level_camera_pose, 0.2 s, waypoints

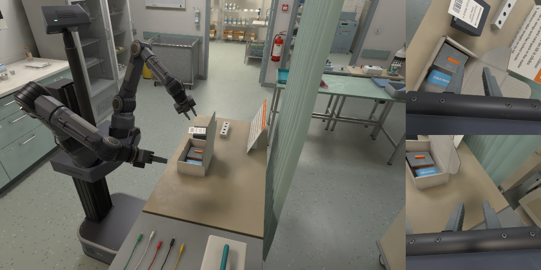R -153 637 778, 74 54 40, 65 -43 -63, 32. L -45 674 1234, 40 88 26, 86 -46 22, 32. Base. Camera 1771, 1 55 84, 100 -3 0
R462659445574554540565457437032 L489669559540588526586454522032 B500500500

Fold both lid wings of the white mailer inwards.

R487669457549564559587473458032 L501666569525596515597476497032
